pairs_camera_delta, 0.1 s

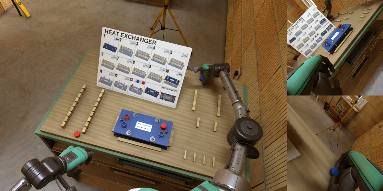R 320 -87 1171, -3 59 81, 0 -81 59, 12, tips 17 27 107, 18 64 108, 6 43 74, -10 40 66, -21 39 59. L -218 261 774, -4 59 81, -57 65 -50, 10, tips 18 -29 106, 17 -66 108, 6 -44 74, -10 -40 66, -21 -39 59. Base. Camera 907, 4 -59 -81

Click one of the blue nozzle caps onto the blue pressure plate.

R: position x=+1 y=-6 z=-10 grip=-2 thumb thumb_x=+0 thumb_y=+0 thumb_z=-1 index index_x=+0 index_y=-1 index_z=-1 middle middle_x=+0 middle_y=+0 middle_z=+0 ring ring_x=+0 ring_y=+0 ring_z=+0 little little_x=+0 little_y=+0 little_z=+0 | L: position x=+0 y=+0 z=+0 grip=-1 thumb thumb_x=+0 thumb_y=+0 thumb_z=+0 index index_x=+0 index_y=+0 index_z=+1 middle middle_x=+0 middle_y=+0 middle_z=+0 ring ring_x=+0 ring_y=-1 ring_z=+0 little little_x=+0 little_y=+0 little_z=+0 | base forward=+0 left=+0 turn_left=+0.0
